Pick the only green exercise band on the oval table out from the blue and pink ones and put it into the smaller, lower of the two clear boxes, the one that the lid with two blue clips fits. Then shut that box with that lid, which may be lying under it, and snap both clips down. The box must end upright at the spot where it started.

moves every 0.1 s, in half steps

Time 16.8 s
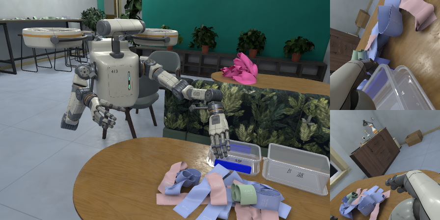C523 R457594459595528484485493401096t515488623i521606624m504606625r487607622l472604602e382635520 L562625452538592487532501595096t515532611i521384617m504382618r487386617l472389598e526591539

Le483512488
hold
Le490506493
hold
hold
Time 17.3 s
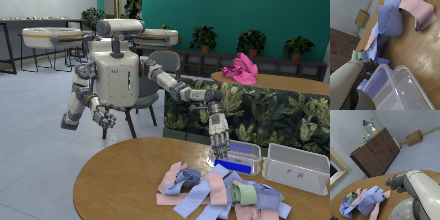C523 R457594459595528484485493401096t515488623i521606624m504606625r487607622l472604602e382635520 L562625452538592487532500595096t515532611i521384617m504382618r487386617l472389598e523593537

R498500499499498502500 L497502501
R490500493492490507500 L480502511
R479500488484480510500 L462500520502500501500
R473500486481474513500 L452500524501500503500
R472498485481474513500 L447502525501500503500
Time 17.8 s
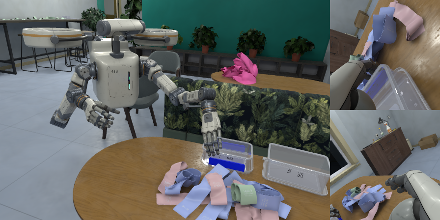C523 R453594457593535495502481402096t515488623i521606624m504606625r487607622l472604602e371630517 L554625456537592487532500595096t514532611i521384617m504382618r487386617l472389598e522602541

R472498485481476513500 L449502525501500503500
R473498486481476513500 L449502525502500505500t502497502
R473498486481476513500 L449502525
R473498486480476515500 L447500525
R473498486480476515500 L447500525501500503500
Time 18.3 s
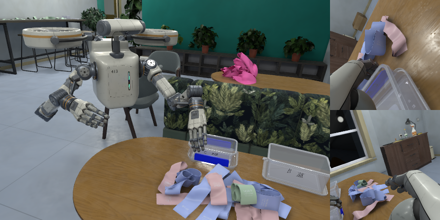C523 R445594453587548508527465410096t515488623i521606624m504606625r487607622l472604602e357618513 L540625463535593488532500595096t515531611i521384617m504382618r487386617l472389598e520611546

R473498486479474512500 L450502524502500505500i500502501
R474498489481474513500 L472502514t500499500i500501500r500501500
R474498489480474515500 L489502504t500501499i500499499m500499499r500499499l500499499
R476498489480474515500 L498502499500500500500t500503497i500496497m500496497r500496498l500497497
R477498488481476513500 L500500500t500503497i500494496m500494496r500495497l500495496
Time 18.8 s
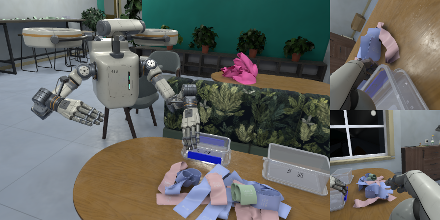C523 R438594450577561518552455428096t515488623i521606624m504606625r487607622l472604602e357612507 L535625466534594489531500595096t514534609i521382615m504380616r487384616l472388596e519615548

R475498487481476513500 Lt501503497
R474498489478474514500 L503498499m500498498
R476498489478476514500 L519496493500500504500t501499501i500496497m500496497r500490492l499493493
R477500488480476515500 L534494487503500508500i500495497m500496497r501492494
R477500488483476514500 L539494487504500511500i500496497m500496497r500492494l499494493
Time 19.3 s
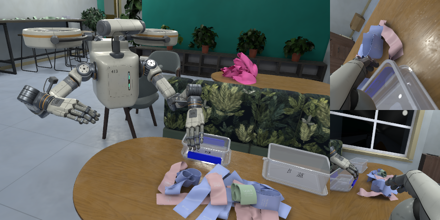C523 R431594446563575521573452452096t515488623i521606624m504606625r487607622l472604602e361607499 L540624464530595491532500595096t515534608i521374611m504374611r487373608l471379588e520612546

R474498489481476513500 L541492486502500510500i500497498
R476498489481476513500 L541492486502500510500
R476498489480474515500 L539494487502500510500r500500499
R476500489480476515500 L523498493l499497497
R476500489481478513500 L508498497
